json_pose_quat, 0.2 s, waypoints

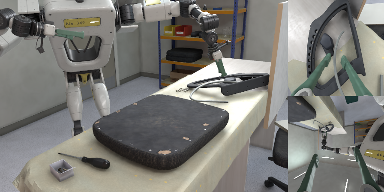R 465 -72 397, -25 93 -27, -94 -30 -14, 124. L 469 764 113, -8 44 -89, 96 -21 -19, 36. Camera 1885 -187 580, -90 28 -34, 31 95 -4
{"right": {"position": [0.465, -0.072, 0.397], "rotation": [0.402, -0.668, 0.435, 0.451], "gripper": 0.124}, "left": {"position": [0.469, 0.764, 0.113], "rotation": [0.204, -0.770, -0.595, -0.105], "gripper": 0.036}}

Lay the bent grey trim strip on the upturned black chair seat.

{"right": {"position": [0.464, -0.072, 0.397]}, "left": {"position": [0.466, 0.766, 0.112], "rotation": [0.218, -0.757, -0.607, -0.106]}}
